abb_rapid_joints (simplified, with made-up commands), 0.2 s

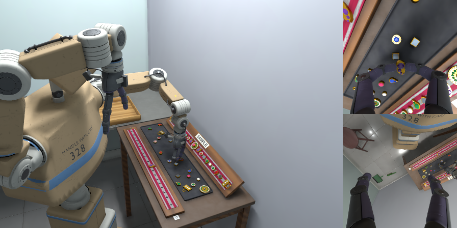R joints 170 1 -146 76 51 99 174, 280 -99 540, 0 0 -100, 0 100 0, 126, tips 0 -74 146, 0 74 147. L joints 93 47 -116 93 -65 0 31, 392 369 41, 1 1 -100, 25 97 1, 15, tips 0 18 130, 0 -14 130. Torso joints 522. Base. Camera 589 -758 947, -18 85 -49, 98 22 2
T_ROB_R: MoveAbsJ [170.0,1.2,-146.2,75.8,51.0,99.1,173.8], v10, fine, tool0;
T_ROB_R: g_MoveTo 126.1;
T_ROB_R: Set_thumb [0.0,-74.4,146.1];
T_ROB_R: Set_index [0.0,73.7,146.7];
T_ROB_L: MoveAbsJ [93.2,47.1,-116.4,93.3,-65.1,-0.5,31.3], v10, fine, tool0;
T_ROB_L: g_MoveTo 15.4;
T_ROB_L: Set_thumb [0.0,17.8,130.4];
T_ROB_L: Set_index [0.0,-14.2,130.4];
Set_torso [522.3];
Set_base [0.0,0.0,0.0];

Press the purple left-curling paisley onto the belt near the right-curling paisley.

T_ROB_L: MoveAbsJ [91.4,56.2,-112.9,110.0,-68.8,-7.8,60.5], v400, fine, tool0;
T_ROB_L: g_MoveTo 0.8;
T_ROB_L: Set_thumb [0.0,7.3,124.4];
T_ROB_L: Set_index [0.0,0.3,122.4];
Set_base [0.2,0.0,0.0];
